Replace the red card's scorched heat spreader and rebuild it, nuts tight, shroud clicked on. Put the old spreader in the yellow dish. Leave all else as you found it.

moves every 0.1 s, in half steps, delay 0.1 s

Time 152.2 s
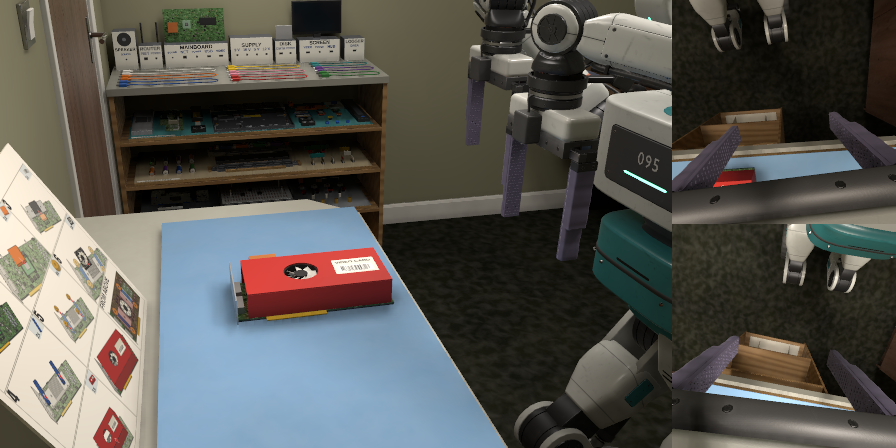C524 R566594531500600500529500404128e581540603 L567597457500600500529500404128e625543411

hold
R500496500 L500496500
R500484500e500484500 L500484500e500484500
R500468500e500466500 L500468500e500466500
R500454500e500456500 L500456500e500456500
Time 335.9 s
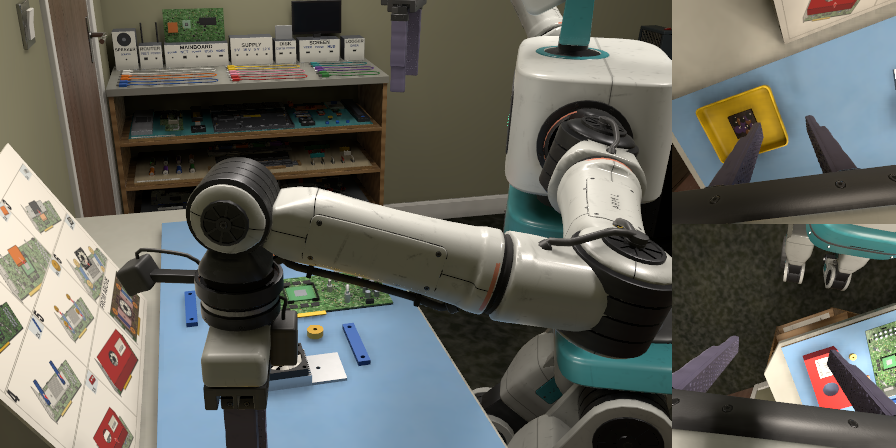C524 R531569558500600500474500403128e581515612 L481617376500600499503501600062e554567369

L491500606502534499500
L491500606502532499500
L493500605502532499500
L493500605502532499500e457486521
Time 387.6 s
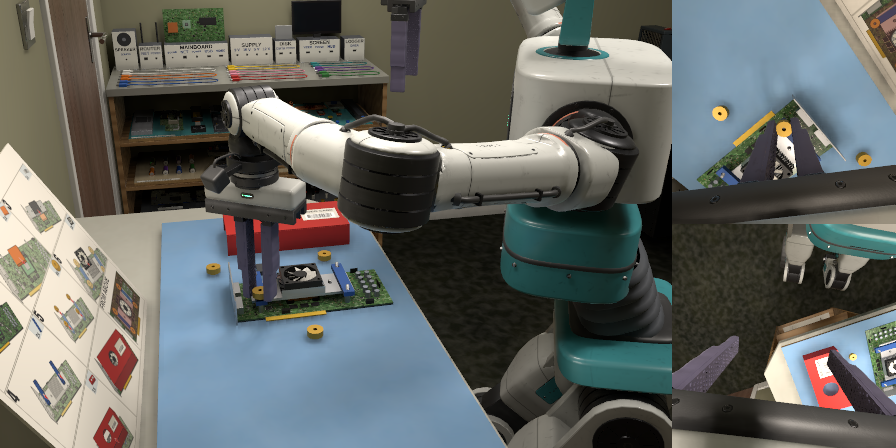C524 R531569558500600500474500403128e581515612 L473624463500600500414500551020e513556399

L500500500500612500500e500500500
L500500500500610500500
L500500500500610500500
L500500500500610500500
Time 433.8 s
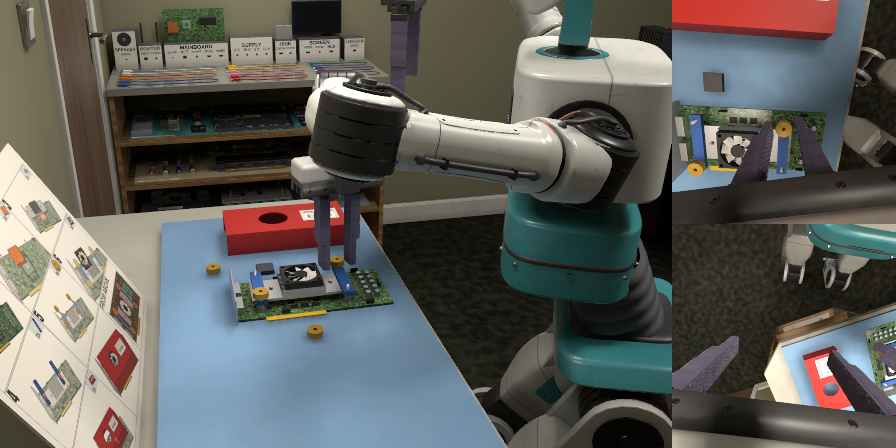C524 R531569558500600500474500403128e581515612 L501624488500600500580500560032e506547414

L500500500500388500500e503484503
L500500500500390500500
L500500500500390500500
L501500502500390500500e504484505
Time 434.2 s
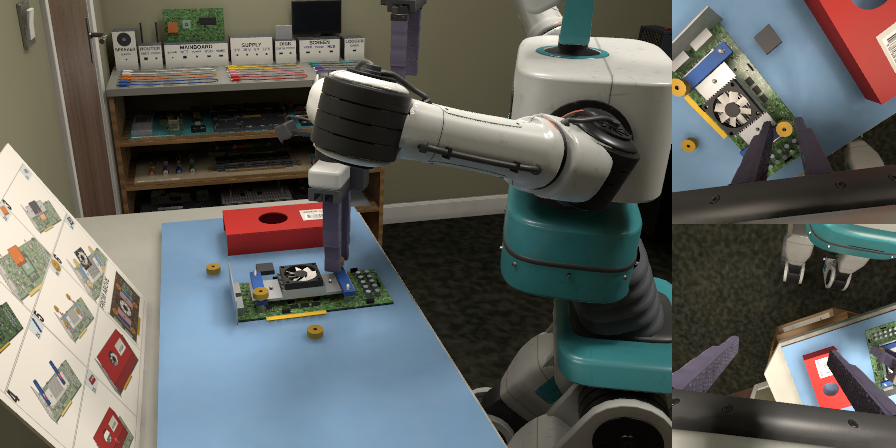C524 R531569558500600500474500403128e581515612 L501624488500600500508500600032e507544414

L500500500500390500500
L500500500500390500500
L500500500500390500500
L500500500500398500480e505482507
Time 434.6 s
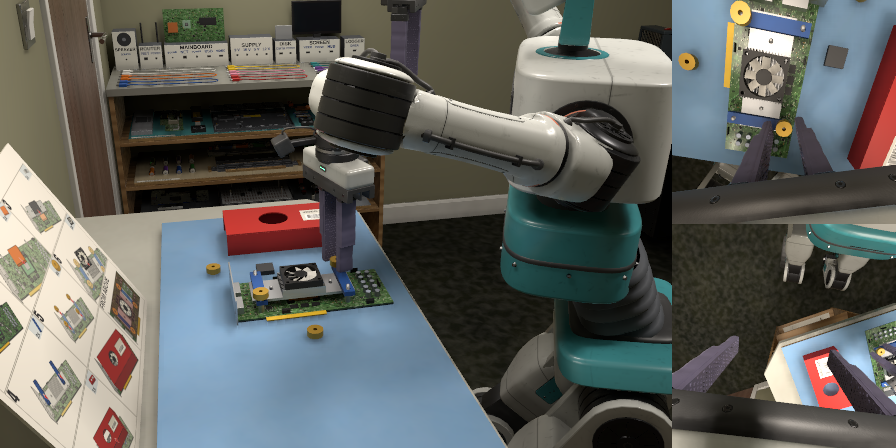C524 R531569558500600500474500403128e581515612 L501624488500600500431500572032e508541415

L500500500500436500500
L500498500500478500500
hold
hold
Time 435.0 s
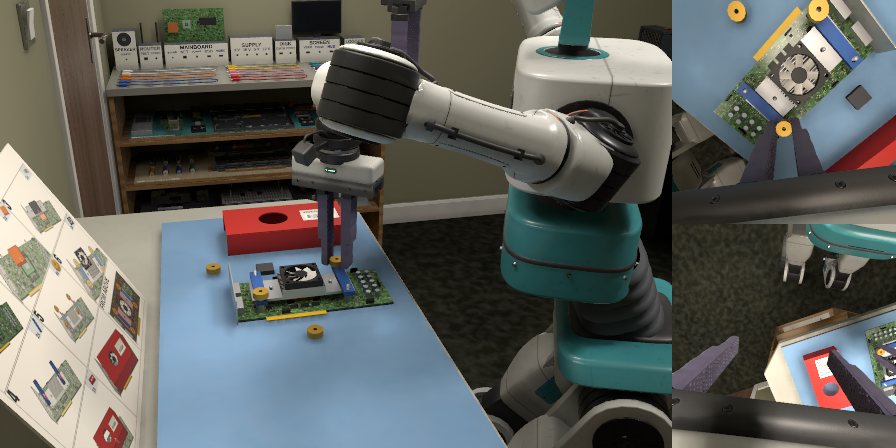C524 R531569558500600500474500403128e581515612 L501624488500600500408500540020e508539415

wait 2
L500500500500548500500
L500500500500596500500
L500500500500610500500
L500500500500612500500e497512497
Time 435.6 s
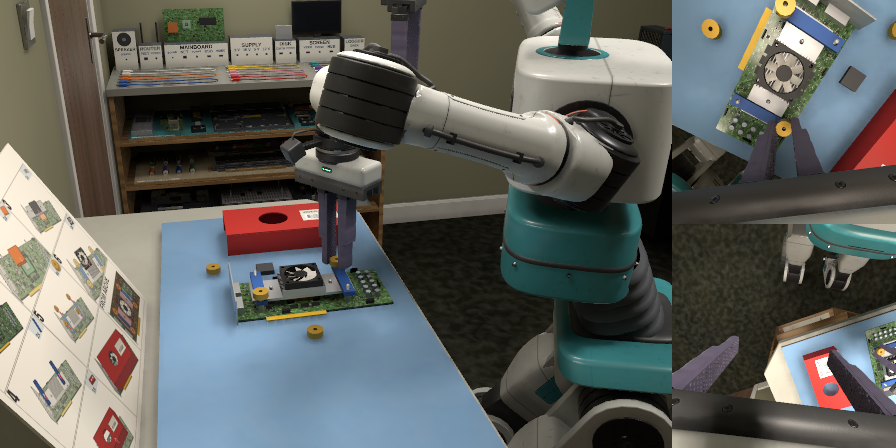C524 R531569558500600500474500403128e581515612 L501624488500600500436500577020e507542415

L500500500500612500500
L500500500500612500500
L500500500500614500500
L500500500500614500500e497508499
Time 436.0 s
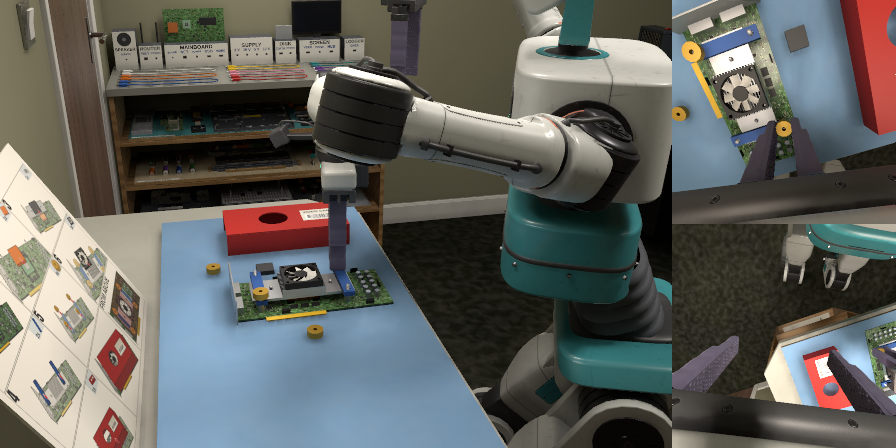C524 R531569558500600500474500403128e581515612 L501624488500600500517500599020e507546414

L500500500500612500500
L500500500500612500500
L500500500500612500500
L500500500500612500500e498508501
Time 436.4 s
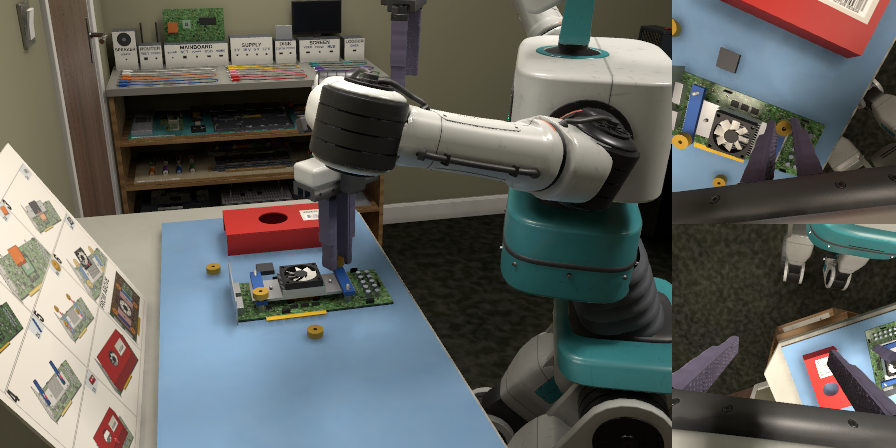C524 R531569558500600500474500403128e581515612 L501624488500600500586500551020e506548414

L500502500501614502500
L501504502501614502500
L501504502500612500500
L501506502500612500500e498508501
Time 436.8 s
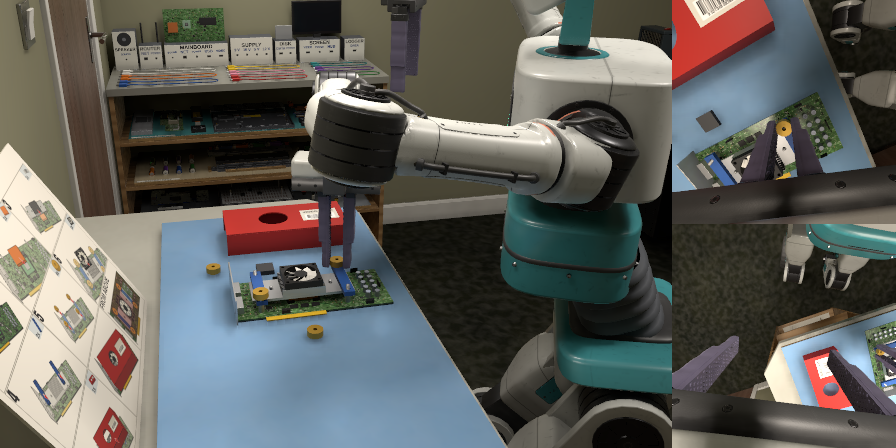C524 R531569558500600500474500403128e581515612 L501624488500600500595500468020e505551413

L501508502500612500500
L500508500500612500500
L500510500500614500500
L502510499500614500500e498510501
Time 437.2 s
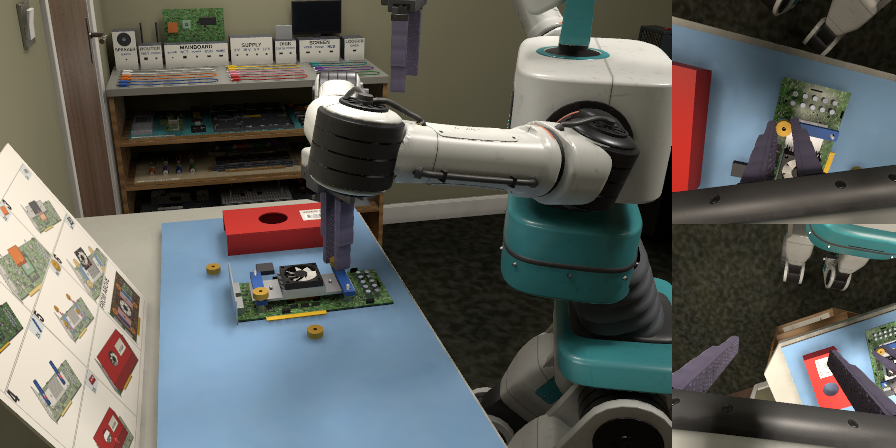C524 R531569558500600500474500403128e581515612 L501624488500600500538500408020e505553413

L502512499500614500500e499506503
L502512499500606500500
L502512499499566498500
L502512499499526498500
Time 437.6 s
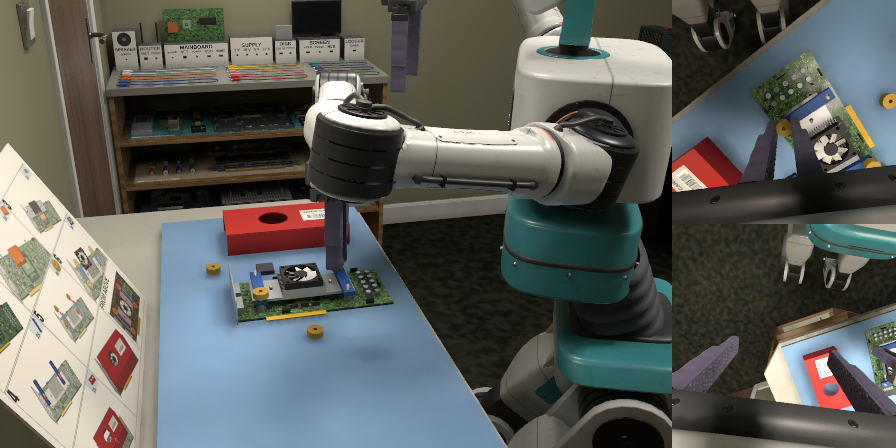C524 R531569558500600500474500403128e581515612 L501624488499600501462500407020e505554413

hold
hold
L502506499
L502502499500502500512
L502500499
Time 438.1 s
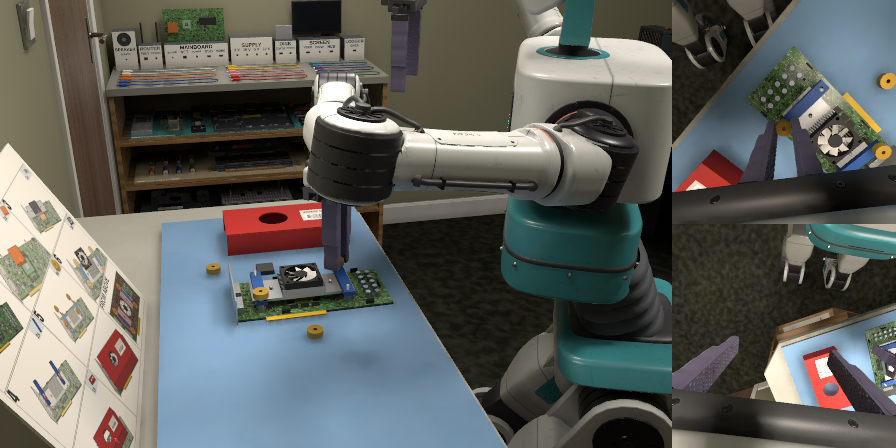C524 R531569558500600500474500403128e581515612 L501624488500600501458500409020e505554413

hold
hold
hold
hold
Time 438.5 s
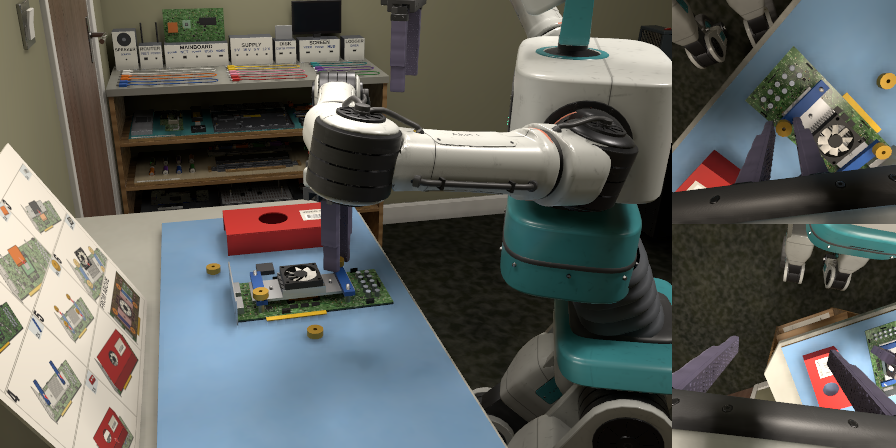C524 R531569558500600500474500403128e581515612 L501624488500600500458500409032e505554413

hold
L500494500
L500488500
L498482501
L499476498500498500500
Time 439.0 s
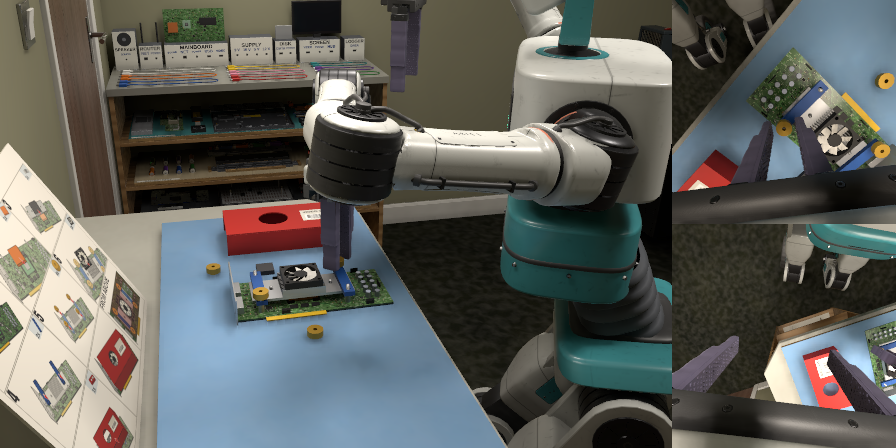C524 R531569558500600500474500403128e581515612 L501623488500600501457500410032e505553413

L499474492498486501500
L497476486498470501500
L494486474500446500500
L492496462501426497500e519492467
